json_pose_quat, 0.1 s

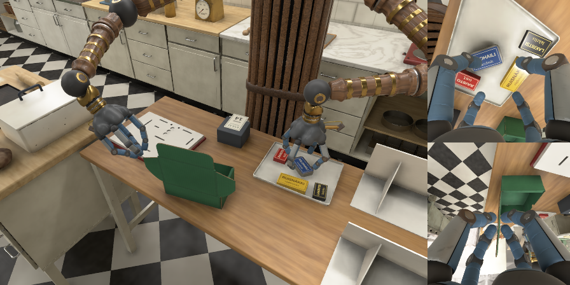R 776 -279 216, -3 61 -79, -74 52 43, 20, tips 0 -20 179, 20 0 179, 0 19 179, -20 0 179. L 473 227 98, 1 0 -100, 37 93 0, 96, tips 0 58 179, 58 0 179, 0 -58 179, -58 0 179. Base. Camera 1333 276 863, -69 -33 -65, -41 91 -3
{"right": {"position": [0.776, -0.279, 0.216], "rotation": [0.116, -0.387, 0.863, 0.304], "gripper": 0.020, "thumb": [0.000, -0.020, 0.179], "index": [0.020, 0.000, 0.179], "middle": [0.000, 0.019, 0.179], "ring": [-0.020, 0.000, 0.179]}, "left": {"position": [0.473, 0.227, 0.098], "rotation": [0.004, 0.187, 0.982, -0.001], "gripper": 0.096, "thumb": [0.000, 0.058, 0.179], "index": [0.058, 0.000, 0.179], "middle": [0.000, -0.058, 0.179], "ring": [-0.058, 0.000, 0.179]}, "base": [0.000, 0.000, 0.000]}

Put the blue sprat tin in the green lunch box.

{"left": {"position": [0.452, 0.233, 0.098], "rotation": [0.000, 0.110, 0.994, -0.001]}}
